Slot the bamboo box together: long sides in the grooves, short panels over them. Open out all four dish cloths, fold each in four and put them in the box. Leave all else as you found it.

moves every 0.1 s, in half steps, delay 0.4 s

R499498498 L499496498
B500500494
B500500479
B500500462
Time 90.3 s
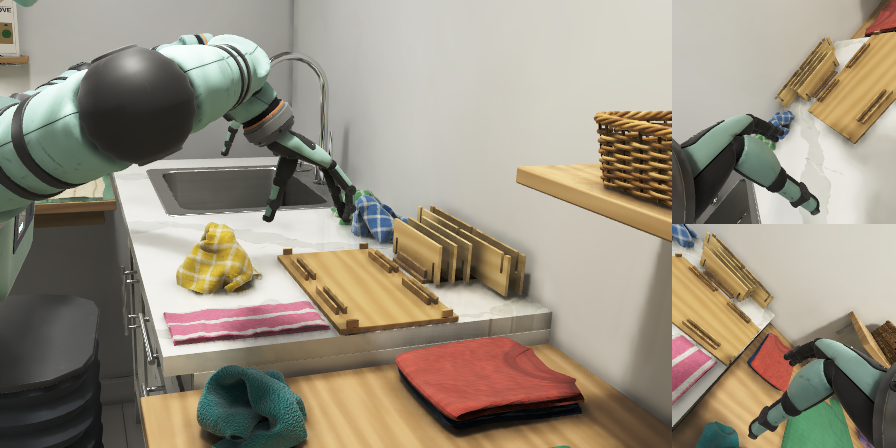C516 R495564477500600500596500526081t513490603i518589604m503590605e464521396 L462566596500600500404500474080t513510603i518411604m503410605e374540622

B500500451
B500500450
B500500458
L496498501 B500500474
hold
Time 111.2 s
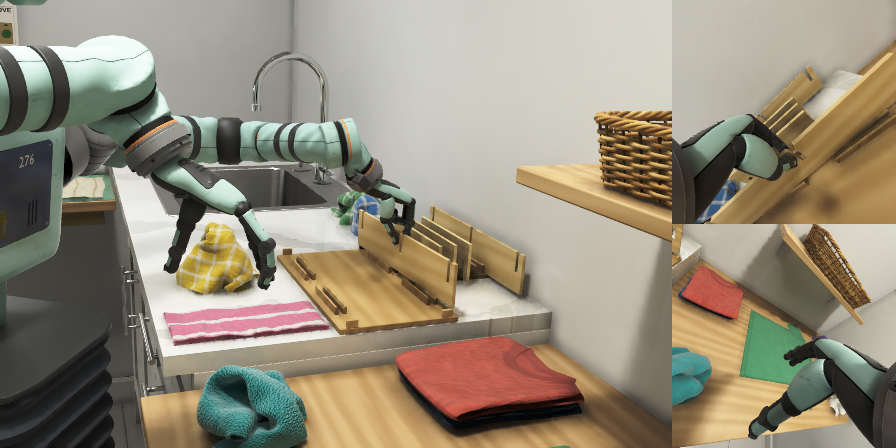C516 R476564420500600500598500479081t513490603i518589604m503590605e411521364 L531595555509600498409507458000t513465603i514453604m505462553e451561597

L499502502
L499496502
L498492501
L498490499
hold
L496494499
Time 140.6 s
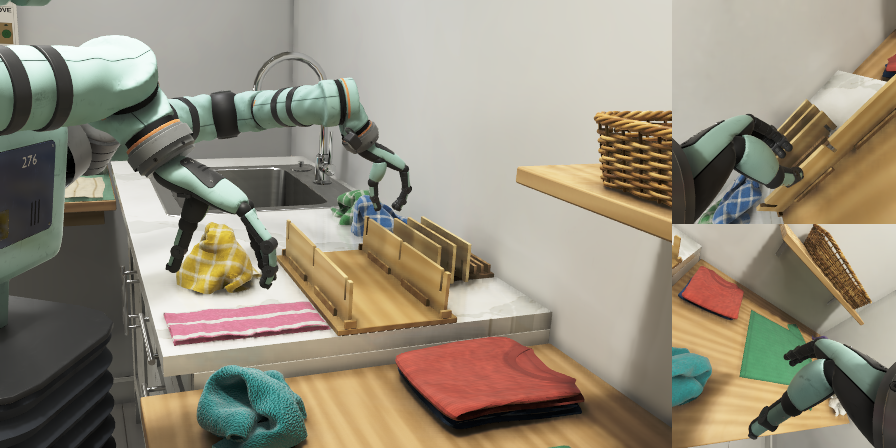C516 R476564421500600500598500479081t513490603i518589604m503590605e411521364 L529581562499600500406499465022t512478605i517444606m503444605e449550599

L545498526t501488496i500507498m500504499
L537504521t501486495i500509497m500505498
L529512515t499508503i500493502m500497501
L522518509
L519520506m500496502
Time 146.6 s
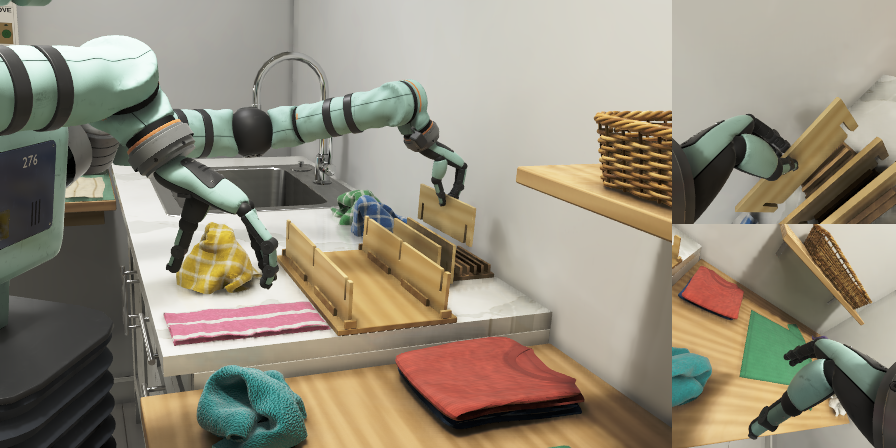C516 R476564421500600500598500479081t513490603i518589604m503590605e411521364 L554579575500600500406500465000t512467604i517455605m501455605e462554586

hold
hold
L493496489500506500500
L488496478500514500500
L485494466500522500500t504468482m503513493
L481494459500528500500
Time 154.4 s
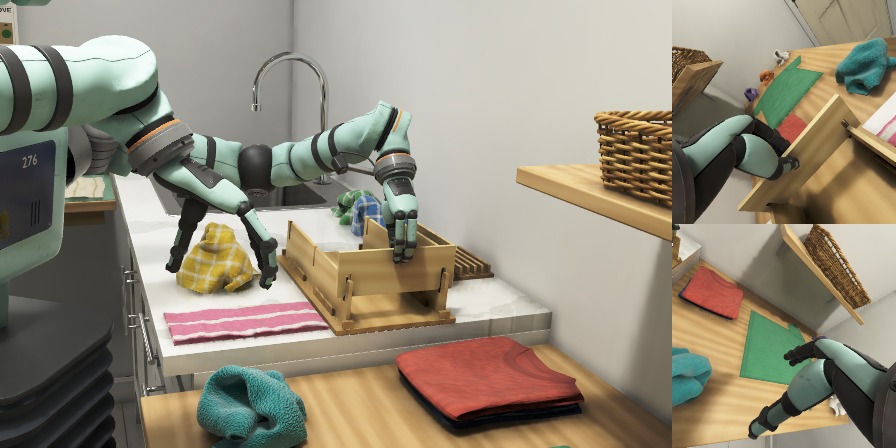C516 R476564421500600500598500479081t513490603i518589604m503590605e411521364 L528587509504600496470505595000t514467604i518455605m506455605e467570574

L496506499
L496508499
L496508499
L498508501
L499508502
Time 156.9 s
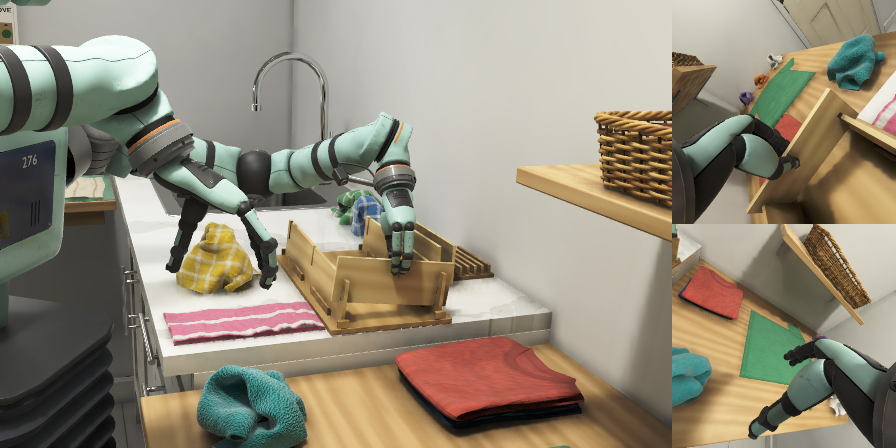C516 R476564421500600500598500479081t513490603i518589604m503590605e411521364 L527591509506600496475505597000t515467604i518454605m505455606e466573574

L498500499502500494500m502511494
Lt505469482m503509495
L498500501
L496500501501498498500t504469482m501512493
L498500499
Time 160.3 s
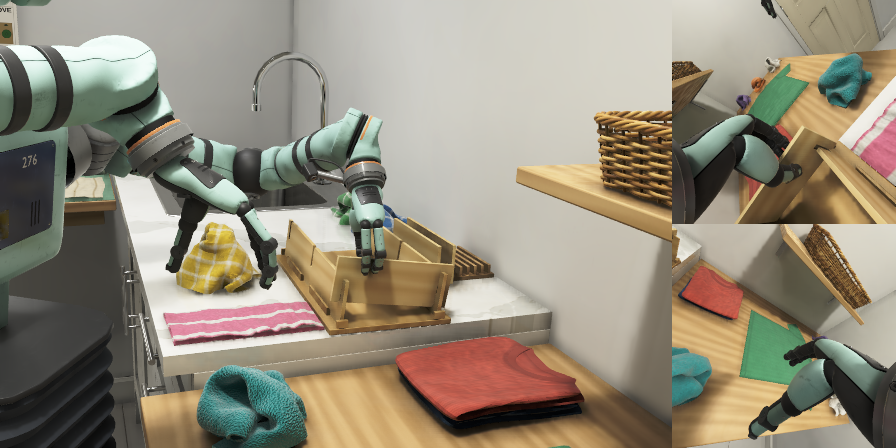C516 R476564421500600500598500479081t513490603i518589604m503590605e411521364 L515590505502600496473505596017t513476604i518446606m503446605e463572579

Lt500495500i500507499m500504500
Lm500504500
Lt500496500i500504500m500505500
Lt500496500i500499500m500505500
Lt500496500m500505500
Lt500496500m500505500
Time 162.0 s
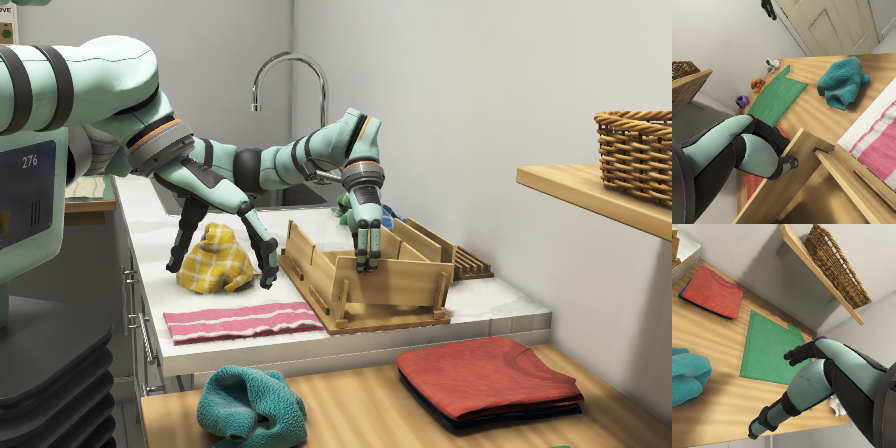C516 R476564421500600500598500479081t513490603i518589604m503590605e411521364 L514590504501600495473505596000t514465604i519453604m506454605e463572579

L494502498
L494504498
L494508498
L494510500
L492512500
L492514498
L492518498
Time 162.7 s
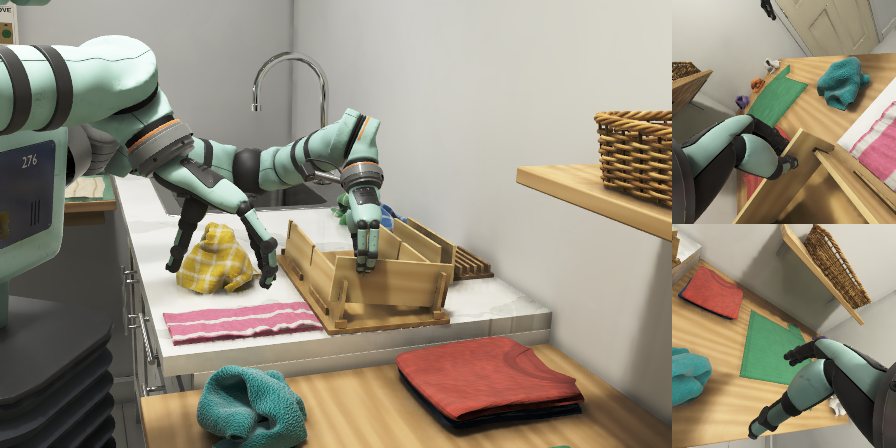C516 R476564421500600500598500479081t513490603i518589604m503590605e411521364 L514590504502600495473505596000t513466604i518453604m506454605e463573579

L492520498t506471483m498513493
L492520498t505470483m498511494
L493520496
L493520496
L492520498
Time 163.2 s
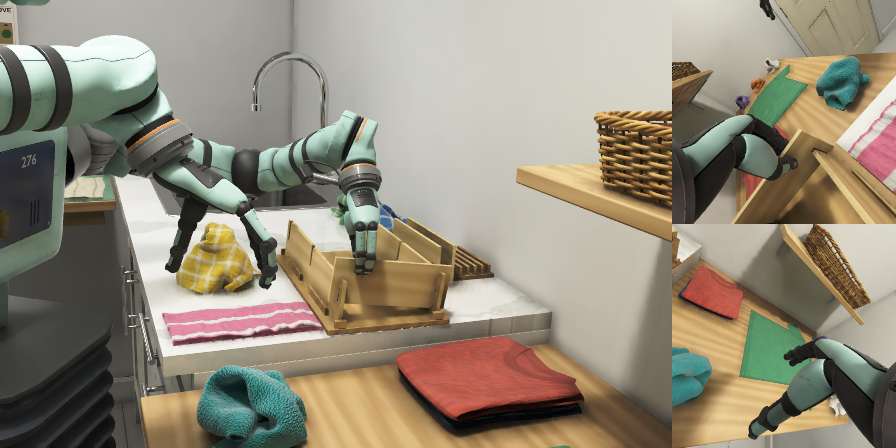C516 R476564421500600500598500479081t513490603i518589604m503590605e411521364 L513591504502600495473505596000t512466604i518454604m506454605e462574579

hold
hold
hold
hold
L497514497
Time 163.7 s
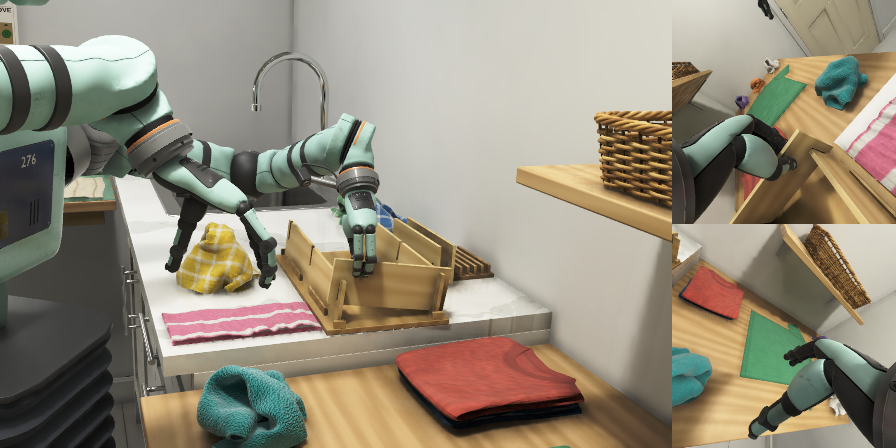C516 R476564421500600500598500479081t513490603i518589604m503590605e411521364 L513592504502600495473506596000t511466603i518453604m504454605e462574580

L497510497
L498508499
L498504499
L498502499
L498500499502500501500
L498500499
L498500499
hold
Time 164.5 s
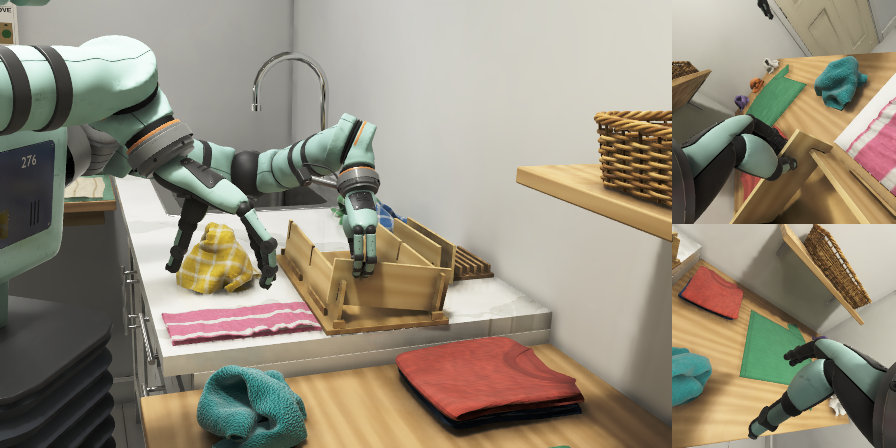C516 R476564421500600500598500479081t513490603i518589604m503590605e411521364 L513592504502600495473505596000t512466603i518454604m504454605e462574580

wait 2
L498502499
L498504499e500512492
L500506500
L500508500
L500510500
L498512499
L498512499
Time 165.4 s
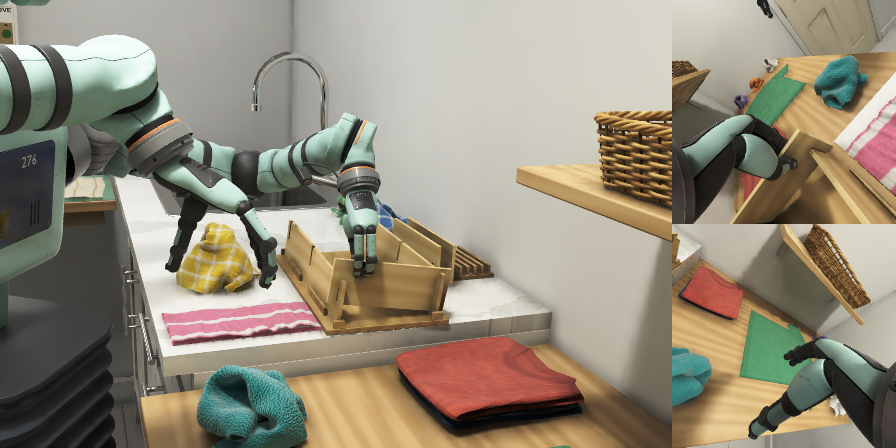C516 R476564421500600500598500479081t513490603i518589604m503590605e411521364 L513592504502600496473504596000t512466603i518453604m504454605e462575579

L500514500
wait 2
Lt502484493i499510496m500506497
L498510499t501500500i500501500m500501500
L498508499t500501500i500499500m500499500
L500502500t500501500i500498500m500498500
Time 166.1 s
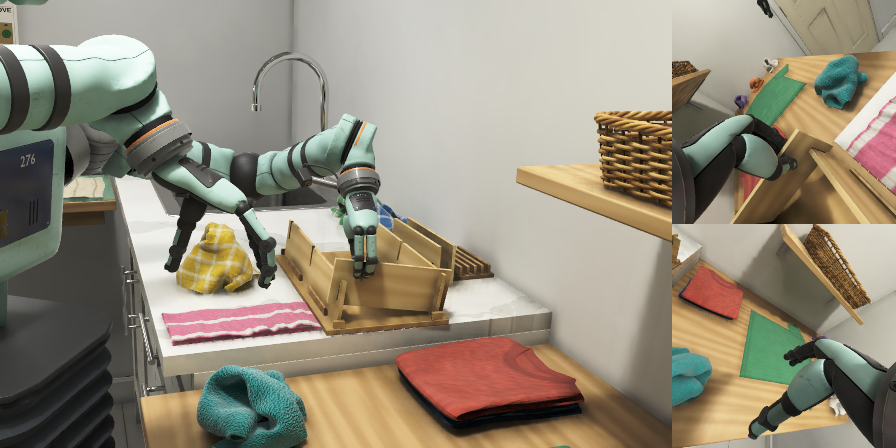C516 R476564421500600500598500479081t513490603i518589604m503590605e411521364 L513592504502600496473505596000t512466603i518454604m504454605e462575579

L498492501t500501500i500498500m500498500
L496490501t500501499i500497500m500497500
L496488501t500502499m500497500
L496486499
L494482498502498501500t500503500m500498500
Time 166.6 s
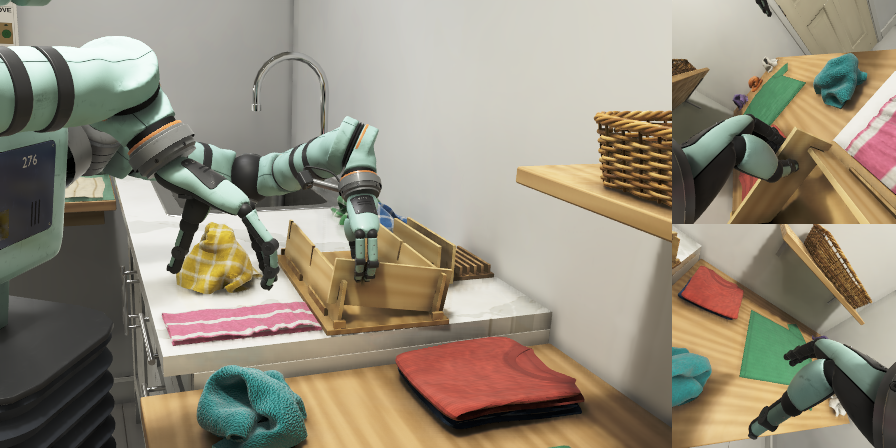C516 R477564421500600500598500479081t513490603i518589604m503590605e411521364 L513593504501600496473504596005t512469604i518451604m504451605e462575579

L492476498504496501500t500503501i500499501
L492472498504496501500t501503501
L490472497504498501500
L492476498504498501500i500499500
L494482498
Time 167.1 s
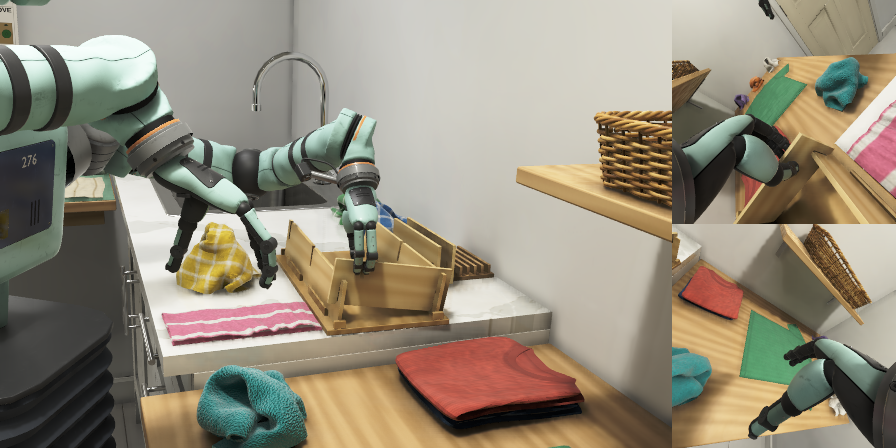C516 R476564421500600500598500479081t513490603i518589604m503590605e411521364 L512589504501600498472503596011t512472603i518449605m504448605e463572579

L496490499
hold
hold
Lt500498500i500502500m500502500
Lt500496500i500504500m500504500
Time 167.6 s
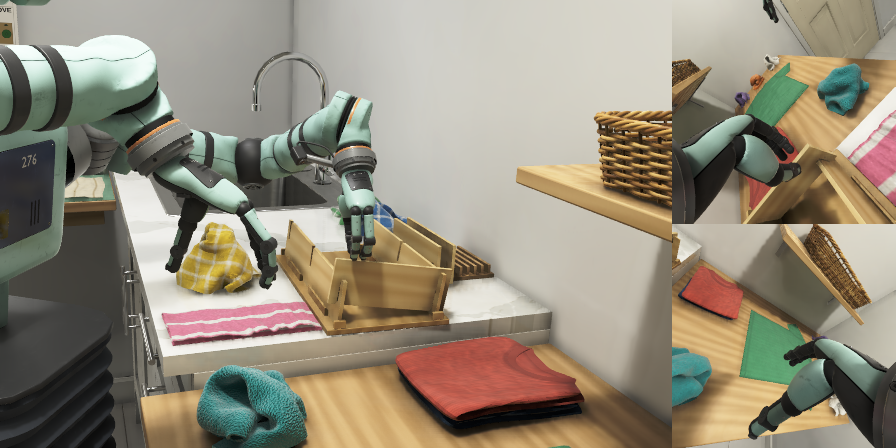C516 R476564421500600500598500479081t513490603i518589604m503590605e411521364 L511584503501600500470500595013t513474604i518447605m504448605e464568579

Li500504500
Lt500496500i500505500m500504500
Lt500497500i500505500m500504500
Lt500497500i500505500m500504500
Lt500497500i500505500m500504500
Lt500496500m500504500
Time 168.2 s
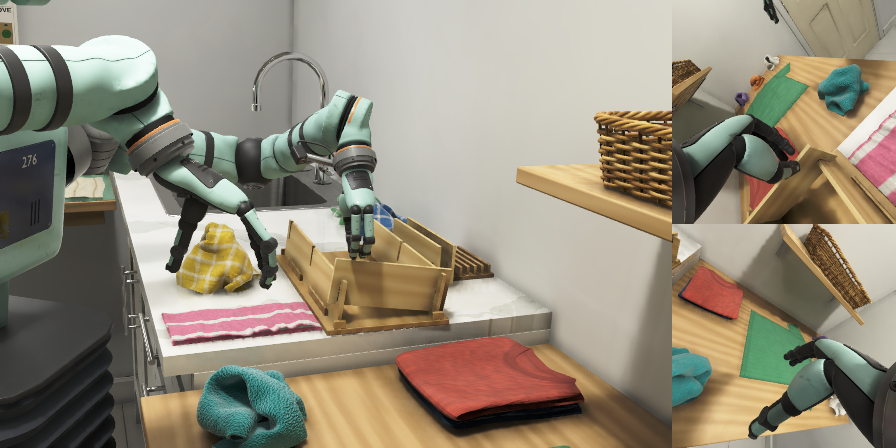C516 R476564421500600500598500479081t513490603i518589604m503590605e411521364 L511584503500600500470500596006t513470604i518452605m504452605e464568579

hold
Lt500499500i500502499m499500500
Lt501491497i499508497m500503499
Lt502480491i498515494m500506497
Lt503477489i498517492m501508496
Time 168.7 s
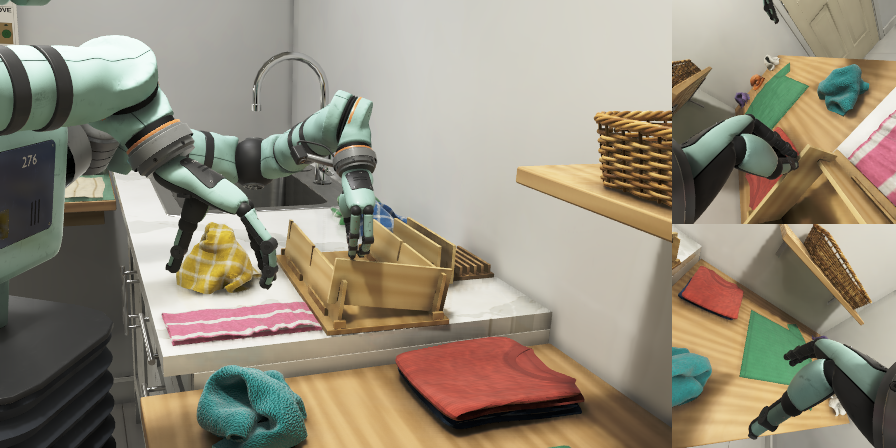C516 R476564421500600500598500479081t513490603i518589604m503590605e411521364 L511584503500600500470500596000t513466605i518457606m504458605e464568579

Lt502486494i498511495m500504498
Lt502495499i499505498m500501500
L498500499t501500499i502502499m500499500
L498504499t502500499m500499500
L498504501t501499499i501502499
L496504501
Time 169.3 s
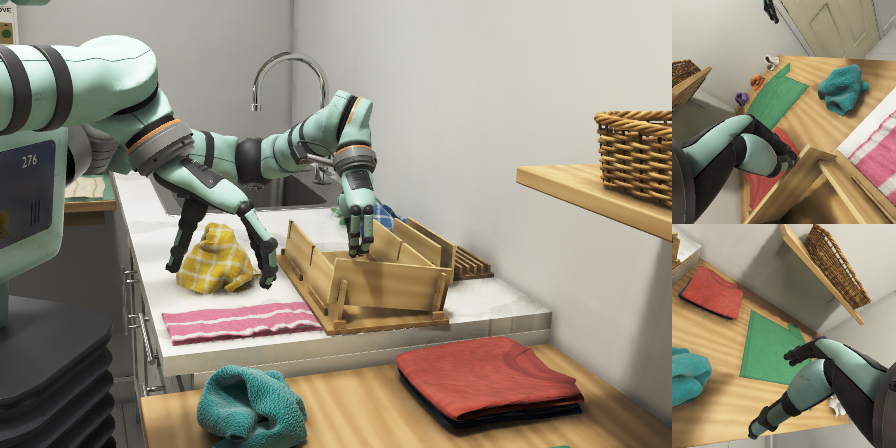C516 R476564421500600500598500479081t513490603i518589604m503590605e411521364 L511584503500600500470500596000t511463604i515457605m503460605e464568579

L498506501i500503499
L498508501i500503499m500501500
L498506501i500502499
L498504499
L498504499i499503499
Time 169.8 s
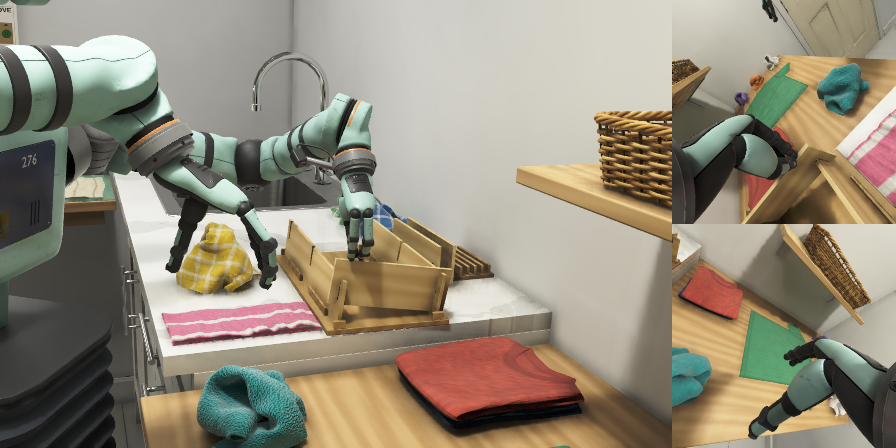C516 R476564421500600500598500479081t513490603i518589604m503590605e411521364 L511586503500600500470500596000t512465603i518458605m503459605e464569579

L498506501i499502500
L498506501
hold
L498502499
hold
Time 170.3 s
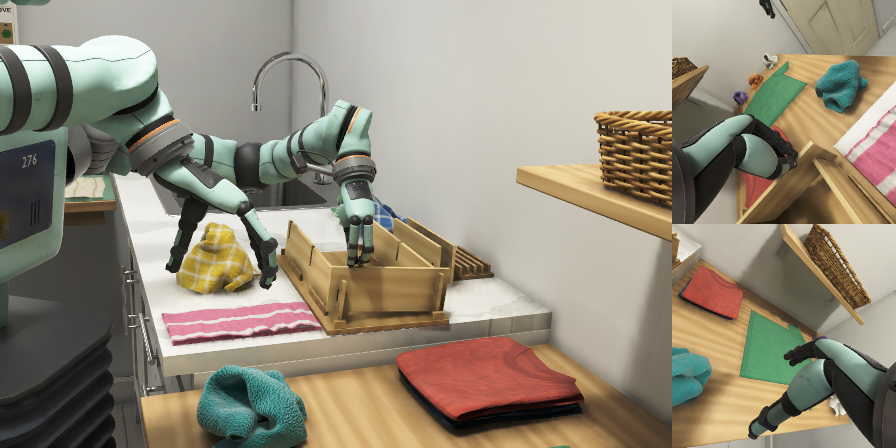C516 R476564421500600500598500479081t513490603i518589604m503590605e411521364 L511588504500600500470500596000t512465603i519458605m503459605e463570579

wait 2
L498496499
L500494500
L509496505
L521496508
L528496510
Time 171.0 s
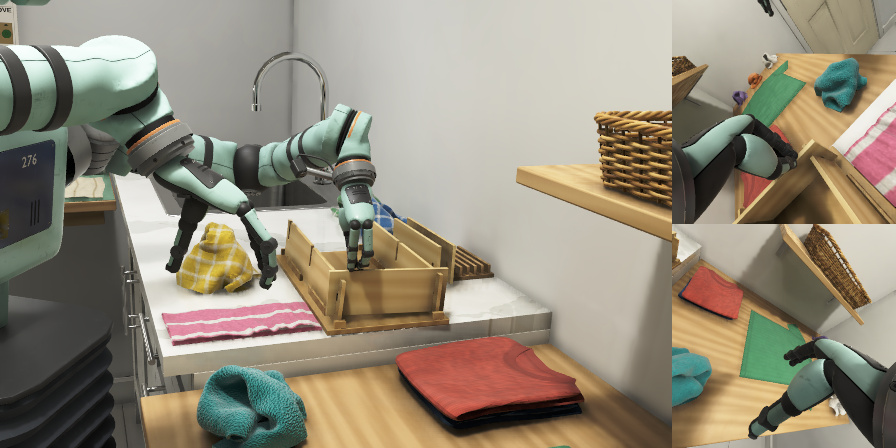C516 R476564421500600500598500479081t513490603i518589604m503590605e411521364 L511589503500600500470500596000t512465603i518458606m503459605e463571579

L530498511
L526500510
L519502508
L509504505
L501504502
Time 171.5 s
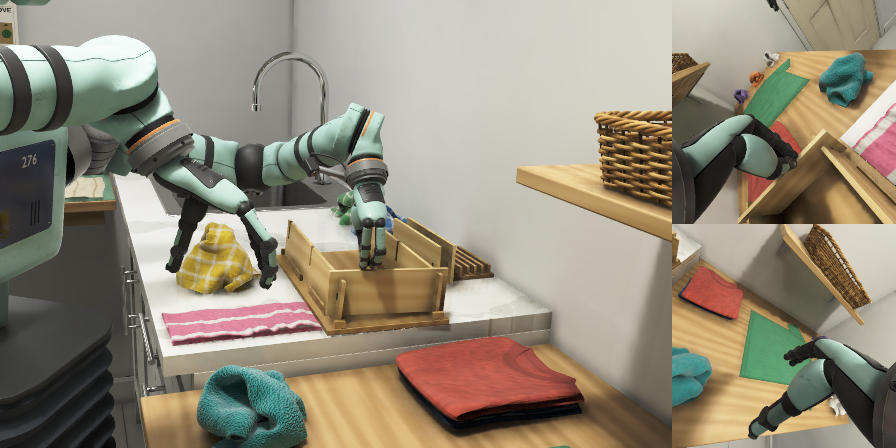C516 R476564421500600500598500479081t513490603i518589604m503590605e411521364 L518589505500600500471500596000t512465603i518458606m503459605e465570577

L498506499
L498508499
L499510502
L499510502
L499510502
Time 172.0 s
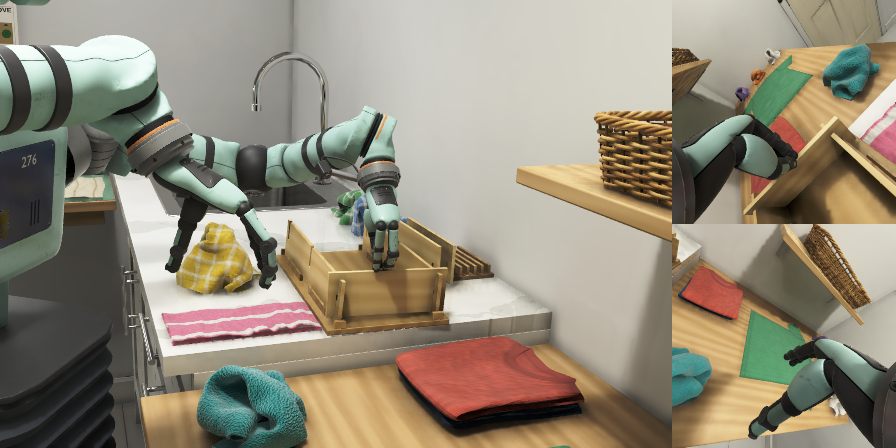C516 R476564421500600500598500479081t513490603i518589604m503590605e411521364 L521590506501600500470500596000t512465603i518458605m503460604e465571576

L498508501
L498510501
L498512501t501492497i499505498m500501500
L498514501t503480491i498513494m501504498
Lt505469482i497520488m501508495
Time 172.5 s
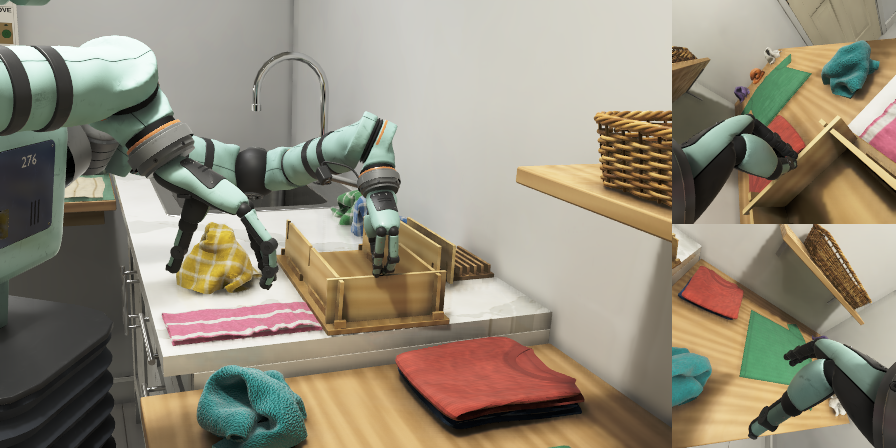C516 R476564421500600500598500479081t513490603i518589604m503590605e411521364 L521592506501600500470500596000t512465604i518458605m503461604e465572576

Li497521487m501508496
L499514502t506470483i497521488
hold
Lt506470482m501506496
hold
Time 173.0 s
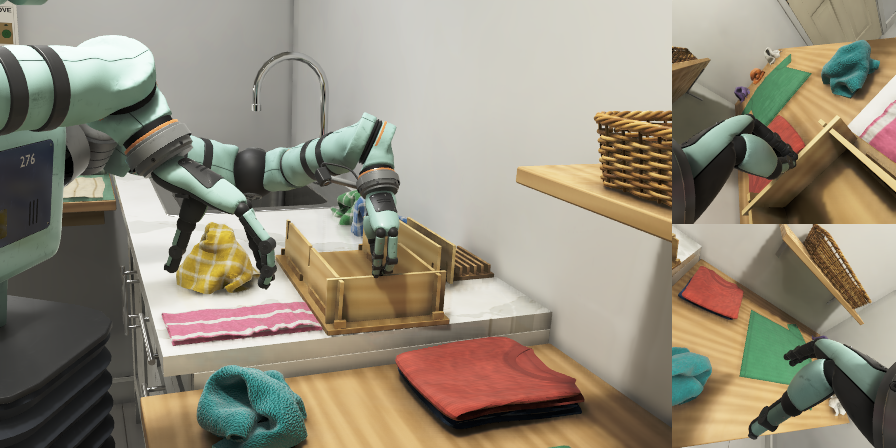C516 R476564421500600500598500479081t513490603i518589604m503590605e411521364 L521592506501600500470501595000t512463603i518460605m504462603e465572576

L498506501i497521487
L498498501
L498484501
L498470501500500500500
L496462501t506472483i498518489
L496462501
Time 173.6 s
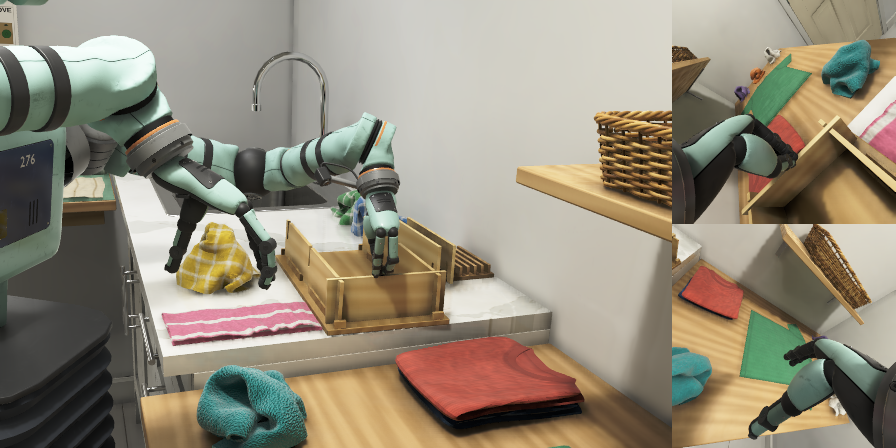C516 R476564421500600500598500479081t513490603i518589604m503590605e411521364 L521592506500600500470500595000t512463603i518460605m503463603e465572576

L496470501
L498478499
hold
hold
Lt505480489i498514493m501506497
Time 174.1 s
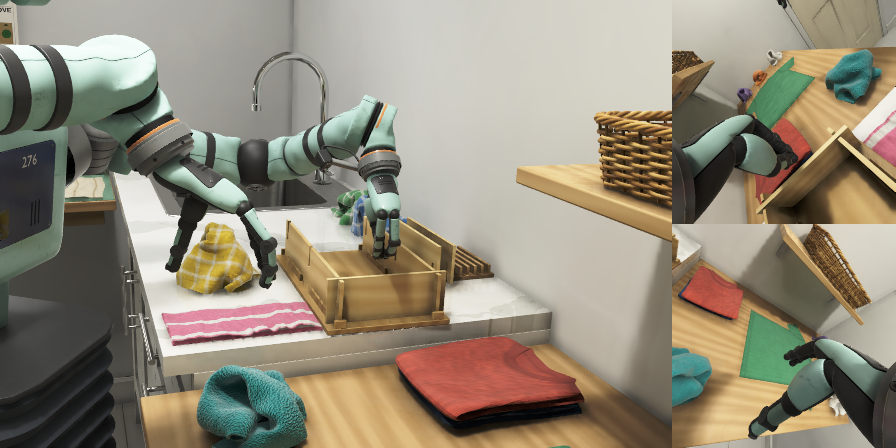C516 R476564421500600500598500479081t513490603i518589604m503590605e411521364 L521584507500600500470500595000t511460602i517463604m503461603e466567576

Lt503487493i500508496m500503499
L498496501t502492496i500506498m500501500
L502496509500494500500t502497497i503501500m500498500
L505496518500486500500t502507500i504492502m500492501
L508498529500478500500t500515501i503485503m499488502
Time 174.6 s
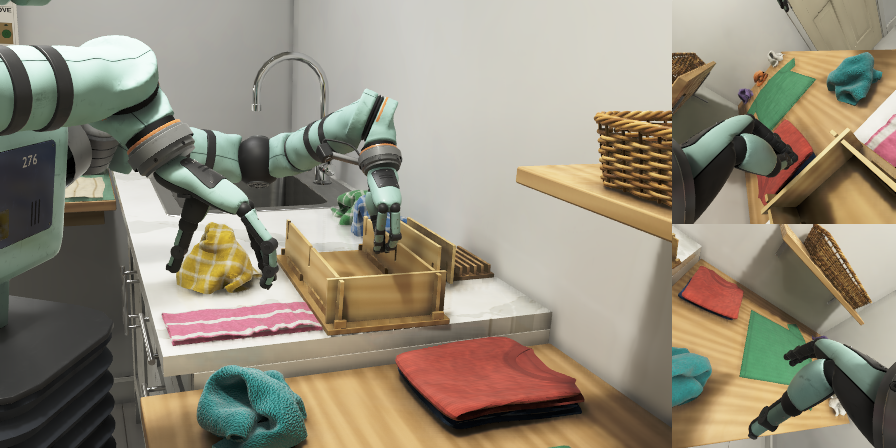C516 R476564421500600500598500479081t513490603i518589604m503590605e411521364 L521583506500600500470500595000t510460602i516462604m503461604e467566576

L511498539500472500500t500515502i502485503e488504519
L511498541500470500500i501487502m500493501
L513498541500468500500t501504501i500490501m501497500
L513496541500468500500t501501501i499493500
L513496541500470500500i499495499m501500499
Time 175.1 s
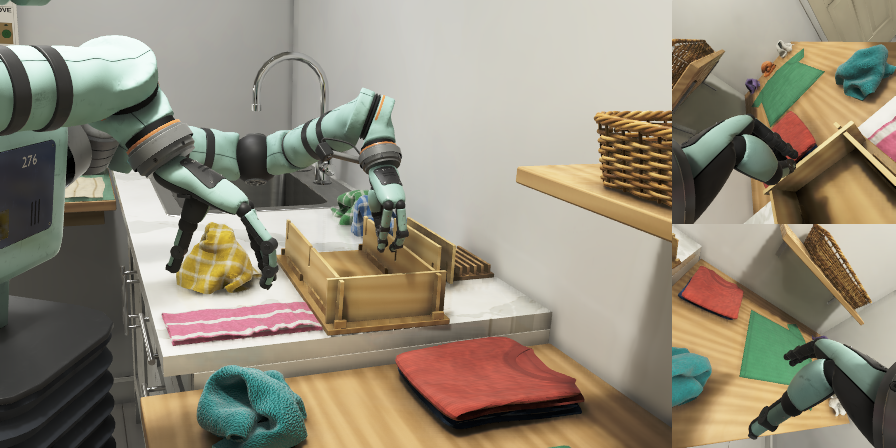C516 R476564421500600500598500479081t513490603i518589604m503590605e411521364 L523583512500600500455500589009t510472603i520453607m501449606e464566580

L513498539502470499500t501499500
L513498539502468499500t501499500
L511496541500468500500i500501498
L511496541500470500500t501499501i499502499m501500500
L513498541500470500500i499502499
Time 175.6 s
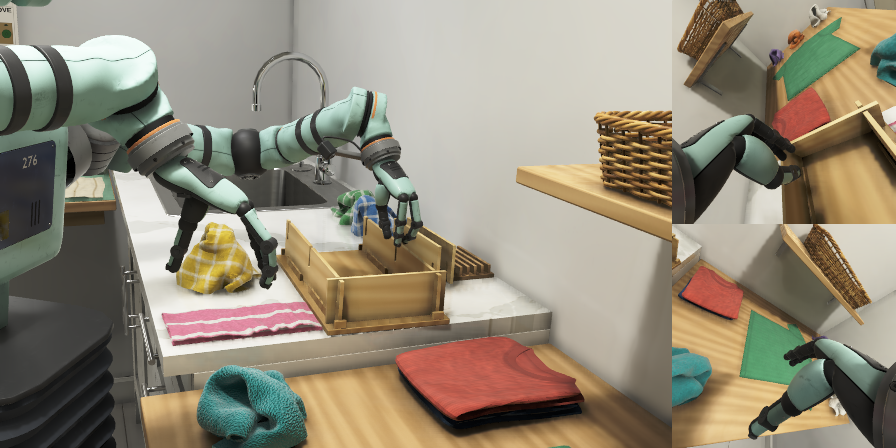C516 R476564421500600500598500479081t513490603i518589604m503590605e411521364 L528583524500600500431500572017t511476604i519446607m503447605e460564586

L513498539500470500500
L513496539501468498500
L511496539501468498500
L511496539500470500500
L511498539500470500500
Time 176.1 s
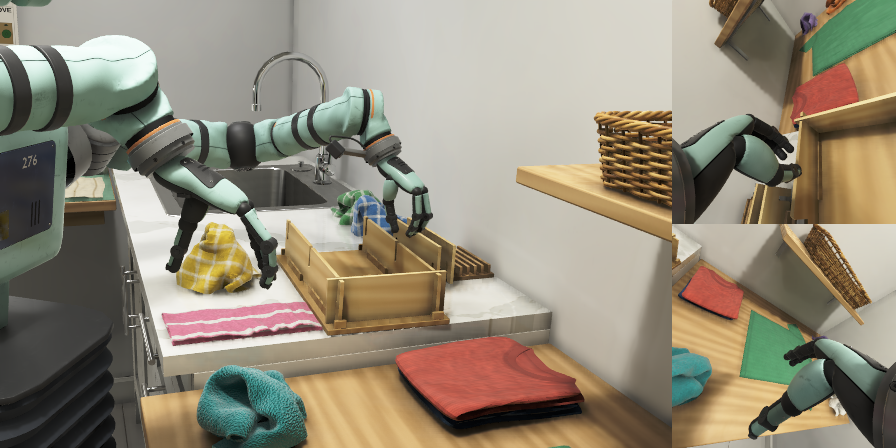C516 R476564421500600500598500479081t513490603i518589604m503590605e411521364 L532584535500600500413500549016t512475605i518447605m504447605e457562591

L513498541502470499500
L513496541502470501500
L511496539500470500500
L511496539501468498500
L511498539500468500500
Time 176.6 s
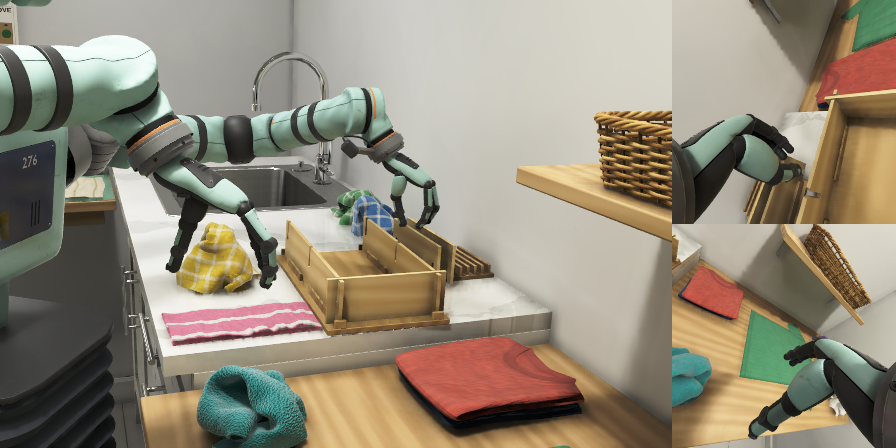C516 R476564421500600500598500479081t513490603i518589604m503590605e411521364 L536584547500600500402500520015t512475605i518447605m504447605e455559593

L513496539500470500500
L513496541502470499500
L511498539502470499500
L512498537500470500500
L511500534500474500500
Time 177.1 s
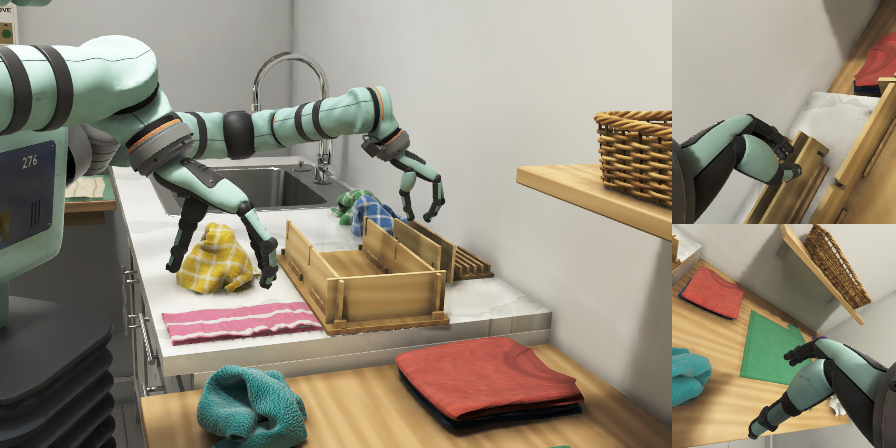C516 R476564421500600500598500479081t513490603i518589604m503590605e411521364 L541584558500600499400500491015t512475605i518447605m504447605e455557593

L508508529500484500500
L508516521501492498500
L508522517
L506522516
L504518514
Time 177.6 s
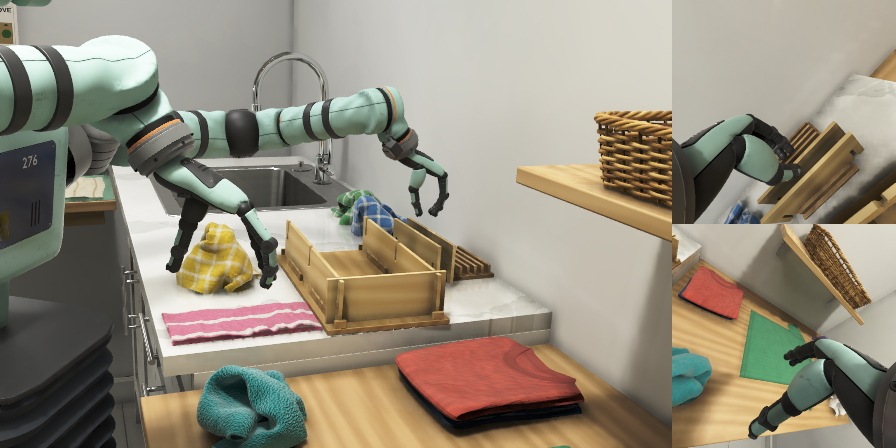C516 R476564421500600500598500479081t513490603i518589604m503590605e411521364 L545585568500600499406500467015t512475605i518447605m504447605e456557592

L502512507
L499504504
hold
hold
hold
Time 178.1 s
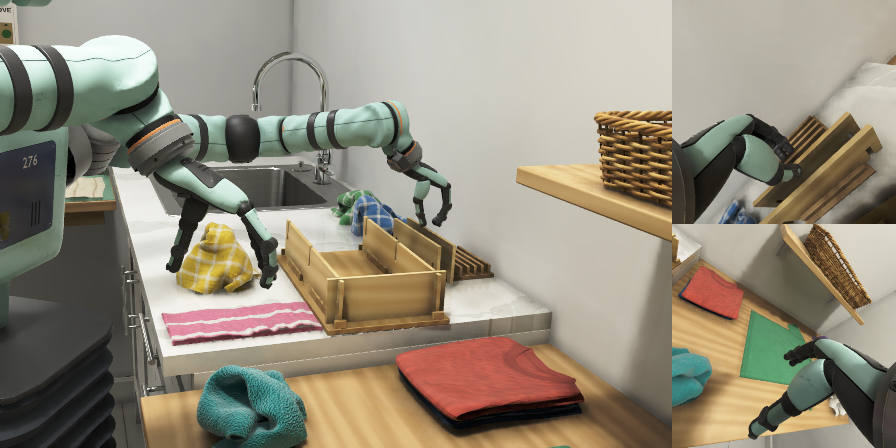C516 R476564421500600500598500479081t513490603i518589604m503590605e411521364 L547591572500600500406500466015t512475605i518447605m504447605e456559592

hold
L499500498t500498500i500502500m500502500
L499504498t501494498i500503499m500502499
L498510499t500498500i500502500m500502500
L496514499
L498514499
L498514499500500500500
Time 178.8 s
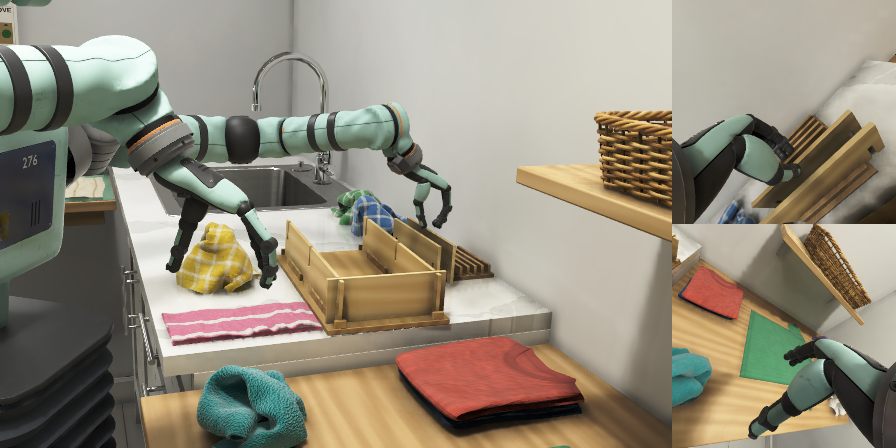C516 R476564421500600500598500479081t513490603i518589604m503590605e411521364 L547592572501600500406500466013t513474605i518448605m504448605e456560592

L498512499
L498506499
L496502499
L496498499
hold
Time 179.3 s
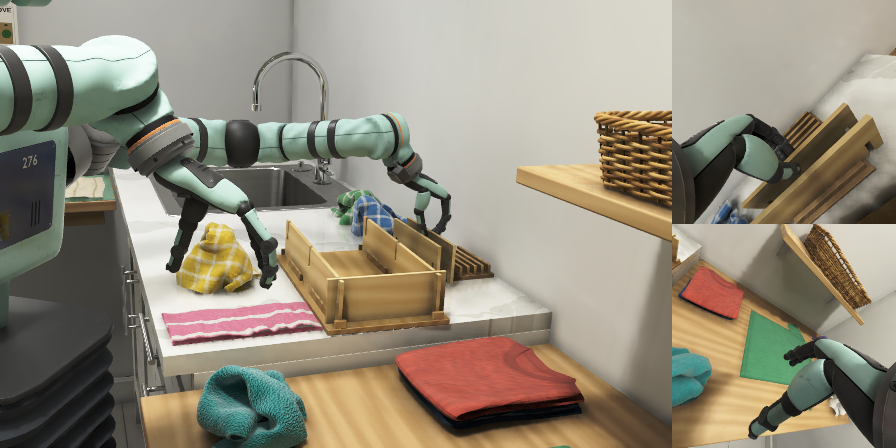C516 R476564421500600500598500479081t513490603i518589604m503590605e411521364 L547596572500600500406500466011t513472605i518449605m504449605e456562592

hold
hold
hold
L499496498
hold
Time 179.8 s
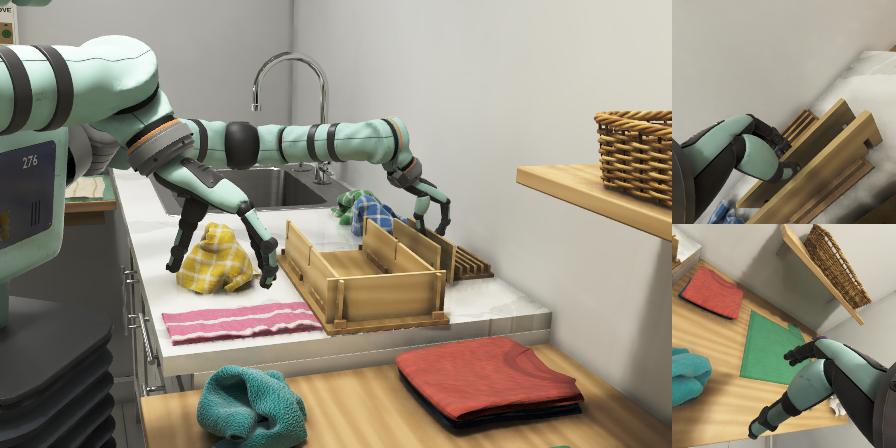C516 R476564421500600500598500479081t513490603i518589604m503590605e411521364 L547597572500600500406500466011t513472605i518449605m504449605e456562592

L497496497
hold
hold
hold
Lt500494500i500505500m500505500
hold
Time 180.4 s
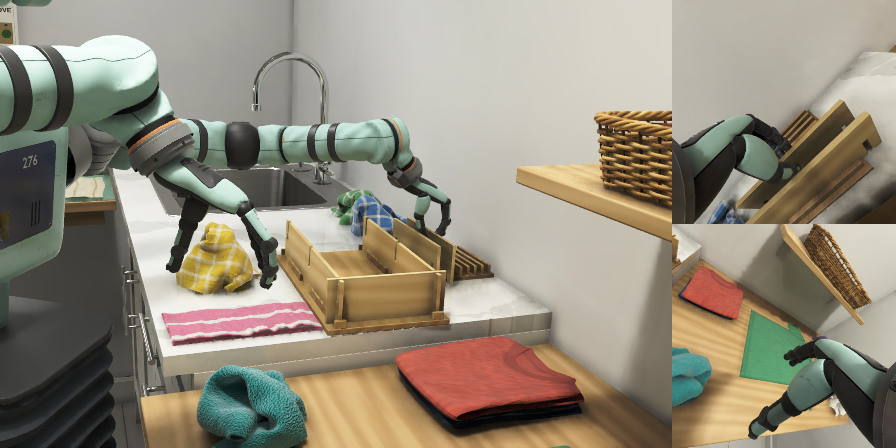C516 R476564421500600500598500479081t513490603i518589604m503590605e411521364 L548597572500600500406500466011t513472605i518449605m504449605e456562592

Lt500494500i500506500m500505500
Lt500499500i500505500m500501500
Lt501486495i499508497m500504498
Lt503473487i499516492m500508495
Lt505465479i498521487m500511493
Lt505467481
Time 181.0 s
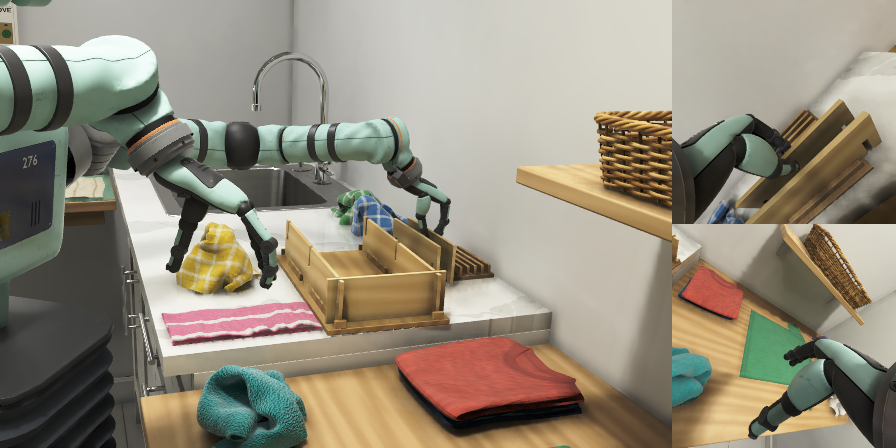C516 R476564421500600500598500479081t513490603i518589604m503590605e411521364 L547597572500600500406500466003t513469605i518453606m504453606e456562592

Li502523487m501512494
Li499523488
hold
hold
L498490499
